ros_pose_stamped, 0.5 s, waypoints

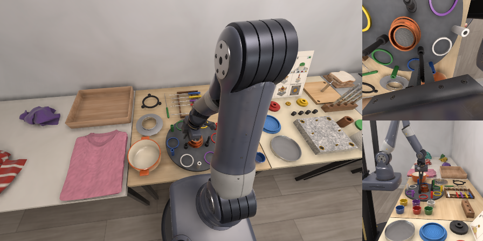R 356 78 118, -3 26 -97, -99 -12 0, 11. Base. Head -7 54. Camera 13 145 764, 58 -7 -81, -12 -99 0
pose: {position: {x: 0.3563, y: 0.0784, z: 0.1179}, orientation: {x: -0.743, y: 0.656, z: 0.099, w: 0.087}}
gripper: {position: 0.0108}
base: {forward: 0.0000, left: 0.0000, turn_left: 0.000}
head: {pan: -0.120, tilt: 0.950}

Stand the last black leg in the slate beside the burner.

pose: {position: {x: 0.3562, y: 0.0785, z: 0.1116}, orientation: {x: -0.746, y: 0.652, z: 0.101, w: 0.090}}
gripper: {position: 0.0000}
